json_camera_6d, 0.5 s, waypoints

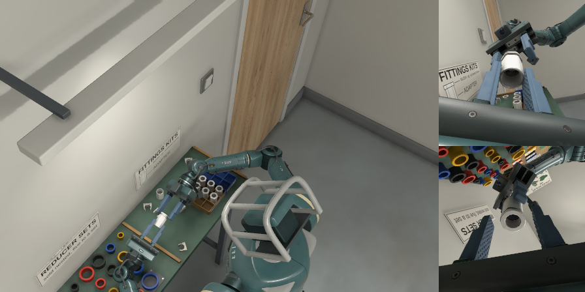R -196 247 1761, -54 80 -24, 74 32 -59, 52. L -223 287 1745, 54 -80 25, 79 59 15, 29. Base. Camera 1764, 8 -61 -78
{"right": {"position": [-0.196, 0.247, 1.761], "rotation": [0.398, 0.498, 0.771, 0.738, 0.325, -0.591], "gripper": 0.052}, "left": {"position": [-0.223, 0.287, 1.745], "rotation": [0.268, -0.114, -0.957, 0.795, 0.587, 0.153], "gripper": 0.029}, "base": [0.000, 0.000, 0.000]}

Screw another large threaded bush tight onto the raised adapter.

{"right": {"position": [-0.196, 0.247, 1.761], "rotation": [-0.052, 0.258, 0.965, 0.837, 0.538, -0.098], "gripper": 0.052}, "left": {"position": [-0.224, 0.287, 1.745], "rotation": [-0.202, -0.414, -0.887, 0.813, 0.434, -0.388], "gripper": 0.024}, "base": [0.000, 0.000, 0.000]}
